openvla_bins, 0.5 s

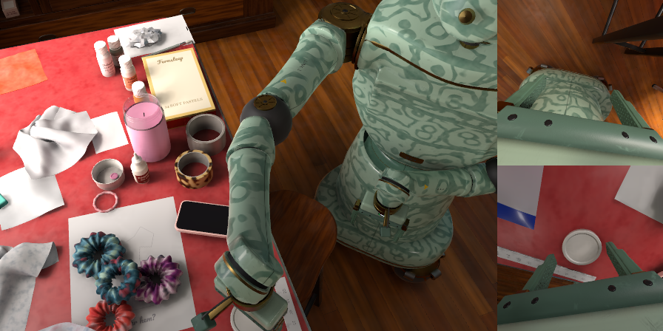R 5 257 782, 2 57 82, -77 -52 38, 85. L 342 169 1235, 0 59 81, -90 -36 26, 110. Camera 1578, 1 -59 -81

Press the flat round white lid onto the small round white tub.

127 136 143 128 126 128 198 128 128 128 128 128 128 255
